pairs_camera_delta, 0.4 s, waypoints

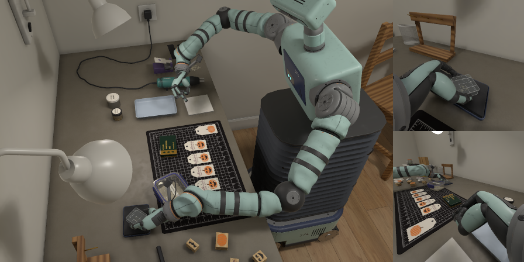R -43 -125 1463, 41 91 7, -76 38 -53, 0, tips 18 37 68, 14 40 105, 5 36 62. L -185 278 1162, -63 13 77, 57 -59 57, 30, tips 14 -10 105, 13 -66 105, 5 -38 53. Camera 1055, 0 -69 -72

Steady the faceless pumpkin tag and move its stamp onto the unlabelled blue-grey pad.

R: position x=-1 y=+0 z=+0 thumb thumb_x=+0 thumb_y=+1 thumb_z=+0 index index_x=+0 index_y=+0 index_z=+0 middle middle_x=+0 middle_y=+0 middle_z=+0 | L: position x=-1 y=+0 z=+0 rotation rx=+0.0 ry=+0.1 rz=-0.1 grip=+3 thumb thumb_x=+0 thumb_y=+3 thumb_z=+0 index index_x=+0 index_y=-2 index_z=+0 middle middle_x=+0 middle_y=+0 middle_z=+0
